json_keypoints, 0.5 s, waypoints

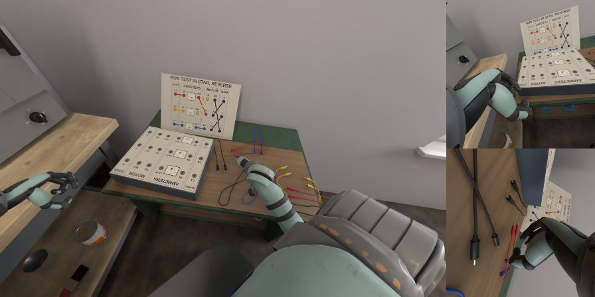R 380 -414 66, 20 -70 -69, 96 28 0, 11, tips 14 23 90, 14 56 91, 6 37 62. L 469 133 224, -15 -45 -88, -95 31 0, 12, tips 14 -22 90, 14 -57 92, 6 -37 62. Base. Head -36 41. Camera 141 -49 612, 50 -44 -75, -57 -81 9
{"right": {"points": [356.2, -330.1, 147.9, 365.3, -418.4, 65.6, 395.0, -409.9, 65.6], "thumb": [14.1, 22.8, 90.3], "index": [14.4, 56.0, 91.4], "middle": [5.7, 36.5, 62.1]}, "left": {"points": [486.6, 186.3, 329.9, 453.5, 137.6, 224.1, 483.6, 127.6, 224.0], "thumb": [14.4, -22.3, 90.2], "index": [14.3, -56.7, 91.6], "middle": [5.5, -36.7, 62.2]}, "base": [0.0, 0.0, 0.000], "head": [-0.620, 0.718]}

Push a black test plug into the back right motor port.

{"right": {"points": [353.6, -332.2, 123.4, 364.7, -420.0, 40.8, 394.2, -410.7, 40.7], "thumb": [14.0, 22.7, 90.4], "index": [14.3, 55.8, 91.4], "middle": [5.7, 36.6, 62.2]}, "left": {"points": [486.3, 186.1, 330.0, 453.5, 137.4, 224.2, 483.4, 127.5, 224.1], "thumb": [14.2, -22.9, 90.0], "index": [13.8, -56.7, 91.5], "middle": [5.5, -37.3, 62.5]}, "head": [-0.619, 0.718]}
